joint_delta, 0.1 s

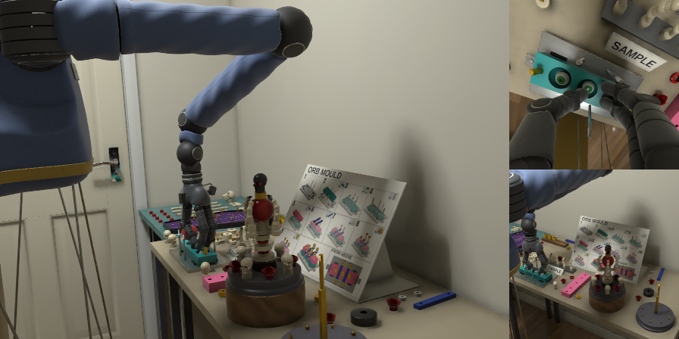R joints 91 4 -124 120 -62 -15 -88, 467 67 60, 1 -5 -100, 35 -93 5, 20, tips 0 -22 177, 15 21 178, -15 20 178. Torso joints 837. Base. Camera 50 -1443 505, 37 92 -15, 92 -38 -5

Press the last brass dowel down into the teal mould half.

R504500503503498503503501t500499500i500500500m500500500 B500500500
